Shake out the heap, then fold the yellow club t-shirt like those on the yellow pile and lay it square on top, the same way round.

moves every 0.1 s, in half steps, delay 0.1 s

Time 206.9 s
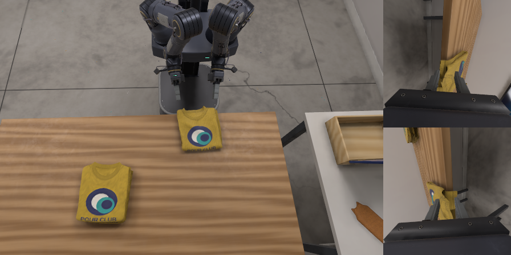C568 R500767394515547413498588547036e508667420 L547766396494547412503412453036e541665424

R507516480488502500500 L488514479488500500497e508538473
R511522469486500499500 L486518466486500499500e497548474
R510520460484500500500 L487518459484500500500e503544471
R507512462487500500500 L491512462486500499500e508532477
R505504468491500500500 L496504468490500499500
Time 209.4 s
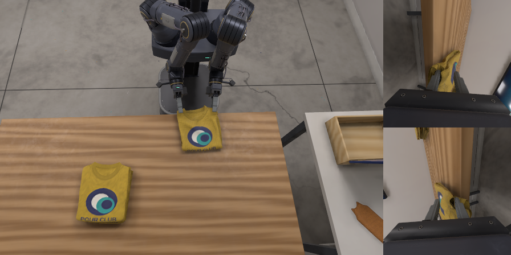C568 R503767376515534407499594534036e515672421 L544767378494534406502406466033e549670417

R499504503500500500484 L499504503500500500487
R499506503 L499506503
R499506503500500500478 L500506504500500500481
R500508504 L500506504
R499506503500500500483 L500506504500500500493
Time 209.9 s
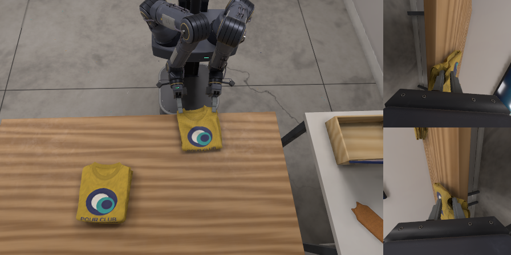C568 R503768376515534407499594534018e515673420 L544768378494534406502406466014e548672417

R499506503 L499504503
R500506504500500500495 L499504503
R500504504 L499506503
R499504503 L500506504
hold
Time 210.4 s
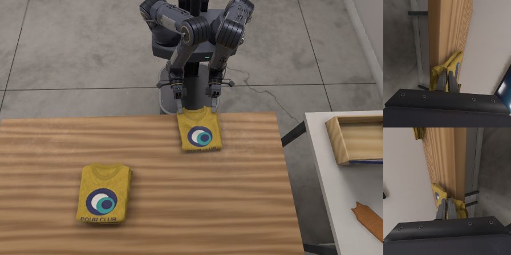C568 R503770377515534407499594534003e515675420 L544770379494534406502406466005e547674416

R501500502
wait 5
R499498503
R500498504 L500498504
R500496504 L499496507
R500492504 L499494507
R501480502 L501484502
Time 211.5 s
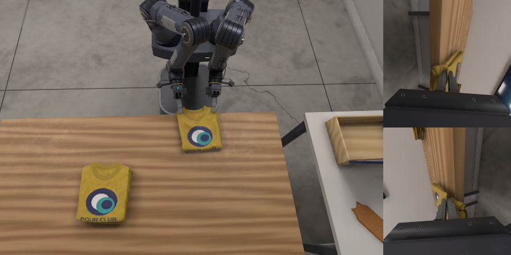C568 R503770377515534407499594534003e515676420 L544770380494534406502406466005e547674416

R502468499 L502470495
R503458496e495456523 L501458490
R502454495e519456542 L504450486
R505456493e567474577 L505450484
R505460493498500501500e547476561 L505454484
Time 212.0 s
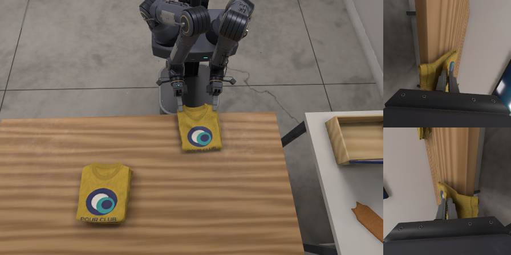C568 R504762376515534407499594534003e516667425 L544762378494534406502406466005e550665420

R503474496e506480524 L503470489
hold
hold
hold
R501498502
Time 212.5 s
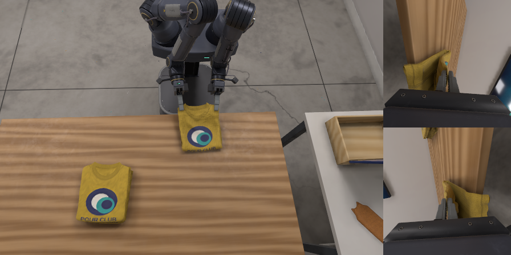C568 R505757375515534407498594534003e521663433 L545756375494534406502406466005e554658424

hold
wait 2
R499500503504502500500e434474467 L500494500503500501500
R501490497507502501500e374448453 L501490497507500501500
R500478491513502502500e384436484 L499486494513500500500
R501476493517502502500 L501484493518500499500
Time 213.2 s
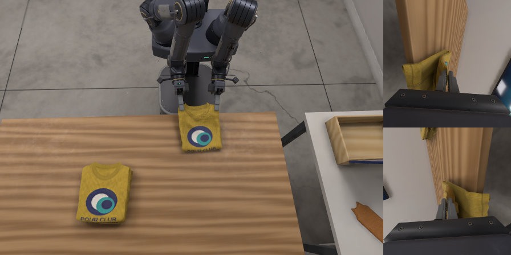C568 R505756374513537408498593537003e509658428 L545755374494537407502407462005e555656425

R504482498522504502500 L502486499522500502500
R503490501523504504500 L503494501523500501500
R503500505518502504500 L502500504518502499500
R503508510512502500500 L501508506512502500500
R501518515506502499500 L501518515
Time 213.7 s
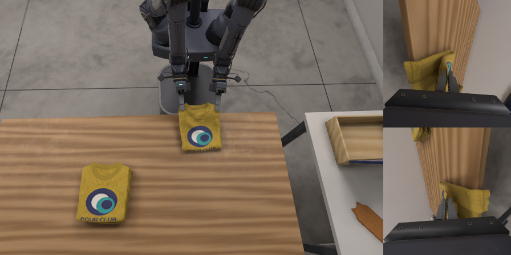C568 R505753374510553416497585553003e497645435 L546753374493553415502415447005e562646434

R501528522 L502528520
R499532523 L500532521
R500532521 L501532518
R501530518e528530480 L501530518
R499530519e527532483 L501530518
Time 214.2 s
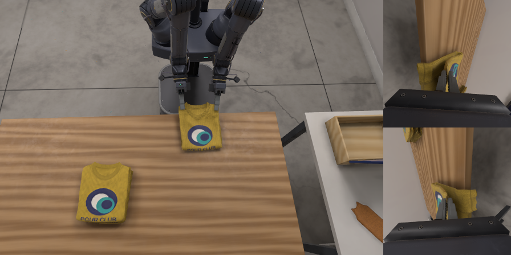C568 R505761378510554417498584554003e500650431 L546761378493554416503416446005e560651429

R498528517e522530481 L500528516
R498528517e516530480 L500526513
R500524513 L500524513
R500522512 L500522512
R500516509 L499516510e497518486
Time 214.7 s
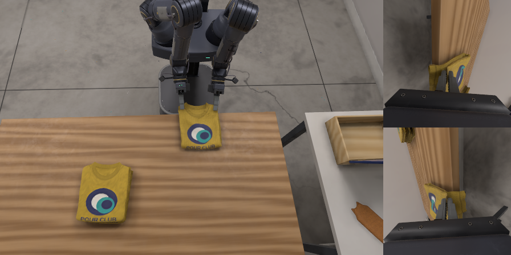C568 R505768382510554416498584554003e506658426 L546768382493554416503416446005e556659423

R500508504 L500508504e501512490
R499502503501500502500 L500504504e502506495
hold
R499500503
hold
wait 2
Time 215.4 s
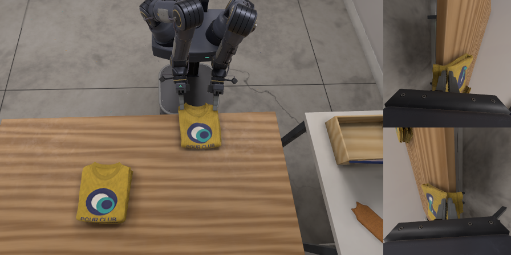C568 R505770383509554417497584554003e508661425 L546770382493554416503416446005e556662421

hold
L498498501
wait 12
R500496500500500500510 L500496500
R501494497500500500512 L501494497500498500510
R500492496 L500492496
R500490496500502500525 L499490494501498497523
R500490496 L500490496
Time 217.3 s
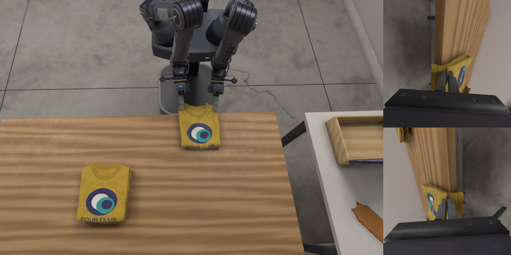C568 R505770382509555417497584554003e507660425 L546770382494554416503416446005e556661422

R500492500498502501520 L500492500500498500524
R500496509 L500496512
R500500521500500500508 L498498526500500500506
R498502533 L499500539
R498502538500500500512 L498500547499500498510
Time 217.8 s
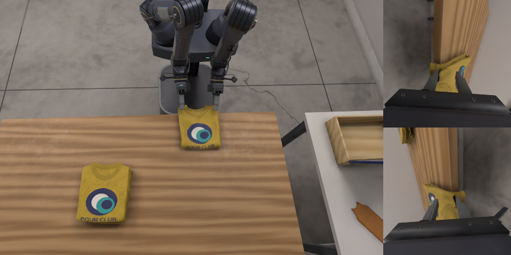C568 R505768383508554416497584554044e507659426 L546768383495554416503416445042e555659423

R499504528e520510503 L499502535
R499508514500500500516e517514498 L500506521500500500514
R499518503 L500516504
R502526495500500500519 L500522496500500500515
R500528488 L500524491
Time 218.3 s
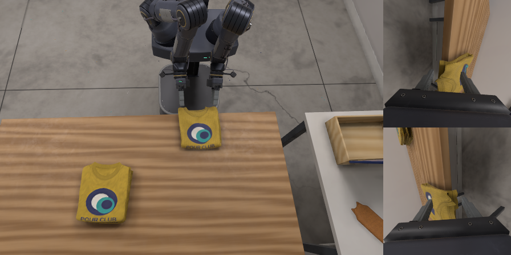C568 R505771389508554416497584554072e511662425 L545770390495554416503416446066e551662422

R501524486500500500510 L500520488500500500508
R500514479 L500514484
R501506472 L500506475
R500498459 L502500462
R501496452e486492499 L503496455e524492498
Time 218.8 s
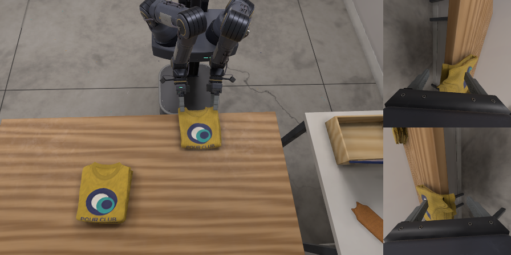C568 R505776383508554416497584554096e511667421 L545775386495554416503416445087e551666419

R501496461 L500494463
R502494474500500500487 L500492475498500501491
R500488491 L500490488
R499484503500500500473 L500488500500500500479
R499482507 L498486505
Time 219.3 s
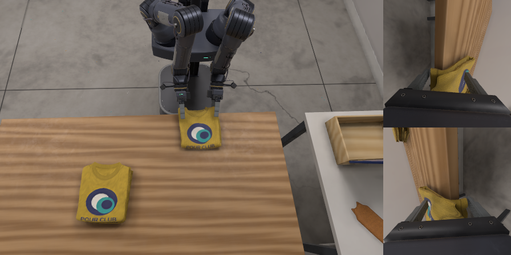C568 R506775374508555417497584555096e508665421 L546774377495554416503416446087e555664419

R499480507498500501463 L499486507500500500478
R500482509 L499488507
R501486511500500500478 L500488509500500500487
R500488509 L500488509
R499490507500500500492 L499490507500500500490
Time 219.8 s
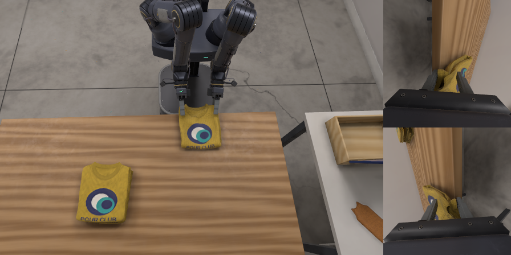C568 R506771376508554416497584554040e507661424 L546771378495554416503416445040e555661421

R499492503 L499494503500500500490
L499494503
R500496500
R499498503
R499498503
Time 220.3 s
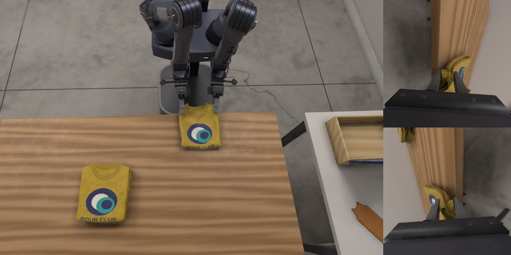C568 R506769377508555417497584554033e506659425 L546769379495554416503416445030e556659422

R499500503500500500497
R501498502 L500498500
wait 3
R498498501
hold
hold
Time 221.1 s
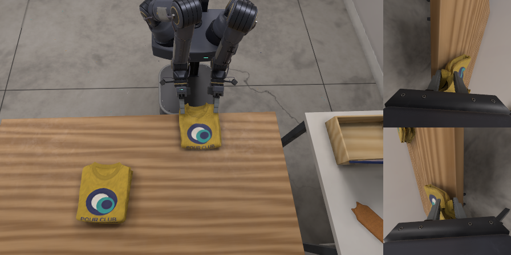C568 R505769377508554417497584554030e506659425 L546769379495554416503416445030e556659422

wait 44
R500498504 L500496504
R500496509500500500504 L499494507500500500504
R499492514 L499492510
R498490517499500498507 L499492514500500500506
R499488519e507492512 L500490516
R501490518e509492513 L499490514
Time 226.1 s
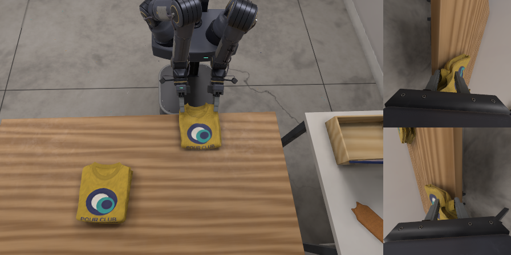C568 R505768379508554417497584554037e506658426 L546768381495555416503416445036e555658423

R501492515e505494509 L500490512
R500494512e500496504 L499492507
R499496507e501498502 L500496504
hold
hold
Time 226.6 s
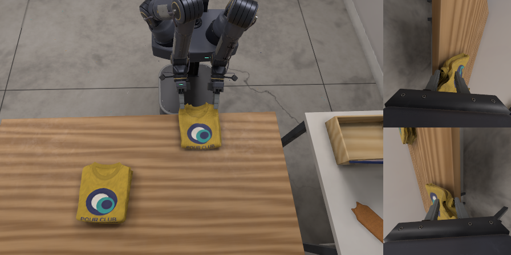C568 R505766382508554416498584554037e507656428 L546766383495555416503416445036e555656425

hold
hold
R499498503496500500500 L499498503496500500503
R500498504489500501503 L498498505488500500500
R500498504482500501500 L498498505481500499500
R500496504475500500504 L500498504474500498505
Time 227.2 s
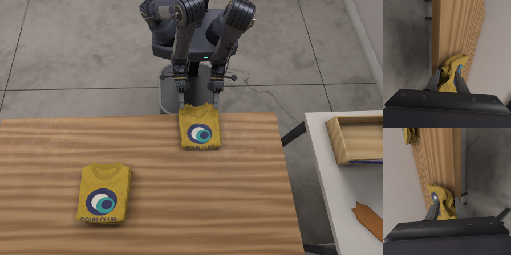C568 R505766383508550414497586550037e509658428 L546766384495550414503414450036e554658424

R499496503470500498500 L502498504470500498500e466566466
R499498503470500498500 L501496502470500498500e483570464
R500500500472500499500 L500498500472500499500e502568462
R501500497477500499500 L499500498477500499500e513560466
R500502488484500500500 L500502491484500500500
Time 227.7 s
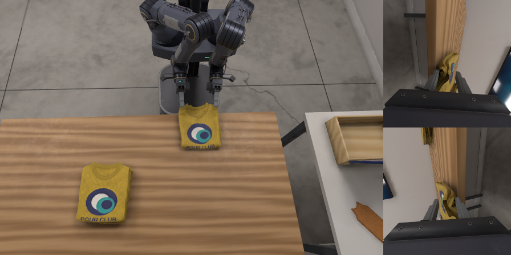C568 R505766383508527404498596527041e519675423 L546766384496527404501404473041e548674415

R498504480490500499500 L502504483491500500500
R498504480 L502504483496500500500
R500502487 L501502490
R499500494 L500500496
hold
